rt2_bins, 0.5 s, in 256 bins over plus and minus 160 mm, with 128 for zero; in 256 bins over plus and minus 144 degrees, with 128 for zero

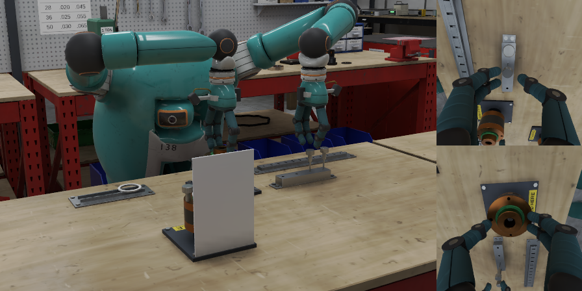R 445 -27 970, 1 -1 -100, -100 0 -1, 60, tips 0 -39 146, 12 38 147, -12 38 147. L 497 192 966, 0 0 -100, 100 -1 0, 27, tips 0 23 145, 12 -22 147, -12 -22 147. Base. Camera 1627 -632 1320, -86 43 -26, 45 89 -2

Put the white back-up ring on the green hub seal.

0 101 58 123 128 128 128 123 128 125 128 128 130 128 128 130 128 128 128 128 128 128 128 199 128 128 128 128 128 128 128 128 128 128 128 128
